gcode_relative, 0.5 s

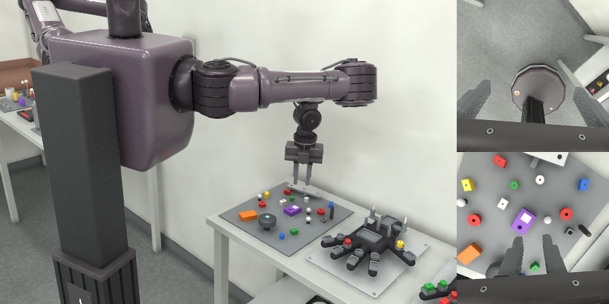R 471 -288 118, 0 0 -100, 31 -95 1, 25. L 424 287 315, 0 0 -100, 39 -92 0, 110. Base. Camera -679 -684 747, 79 45 -41, 50 -87 1

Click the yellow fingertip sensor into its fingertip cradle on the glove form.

T1 G91 G1 X30.6 Y103.9 Z-23.4 A0.3 B0.0 C2.2 S25.0
T2 G91 G1 X0.0 Y0.5 Z-0.1
